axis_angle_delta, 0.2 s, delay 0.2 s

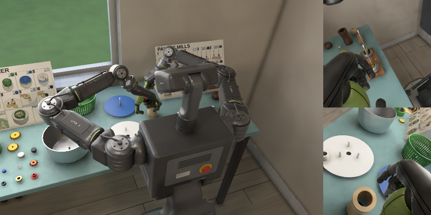R 511 -68 144, -25 0 -97, 1 100 -1, 45, tips 15 6 124, 15 88 125, 7 44 74, -10 41 66, -22 39 60. L 302 32 218, -38 1 -92, 3 100 0, 24, tips 17 -19 107, 17 -74 108, 7 -44 74, -10 -41 66, -21 -39 60. Base. Camera -544 343 1079, 68 -30 -67, -35 -94 6

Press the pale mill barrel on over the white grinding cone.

right position: -0.9 0.7 -3.8; rotation: 0.48 -0.86 0.16 0.4; gripper: 4.2; thumb: 0.1 0.5 0.0; index: 0.1 -0.5 0.0; middle: 0.0 0.0 0.0; ring: 0.0 0.0 0.0; little: 0.0 0.0 0.0
left position: 0.0 0.0 0.0; rotation: 0.92 -0.36 -0.13 0.1; thumb: 0.0 0.0 0.0; index: 0.0 0.0 0.0; middle: 0.0 0.0 0.0; ring: 0.0 0.0 -0.1; little: 0.0 0.0 0.0
base: 0.0 0.0 0.0
